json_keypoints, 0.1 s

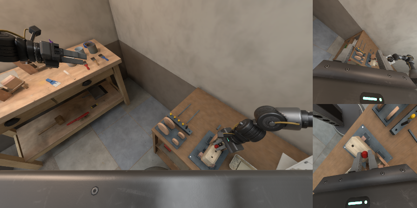R 293 -337 972, -5 25 -97, 98 21 0, 18. L 557 317 1333, 44 -75 -50, -43 -66 61, 70. Base. Head 0 55. Camera 122 -1 1622, 57 0 -82, 0 -100 0
{"right": {"points": [299.6, -366.9, 1087.7, 274.5, -341.4, 971.5, 311.9, -333.2, 971.6]}, "left": {"points": [504.9, 406.5, 1393.6, 538.1, 287.2, 1360.8, 576.7, 346.8, 1305.9]}, "base": [0.0, 0.0, 0.000], "head": [-0.002, 0.959]}

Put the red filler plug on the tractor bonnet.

{"right": {"points": [285.4, -375.5, 1079.6, 263.4, -350.1, 963.4, 291.4, -342.4, 963.4]}, "left": {"points": [505.4, 406.8, 1393.3, 538.6, 287.5, 1360.4, 577.2, 347.2, 1305.5]}}
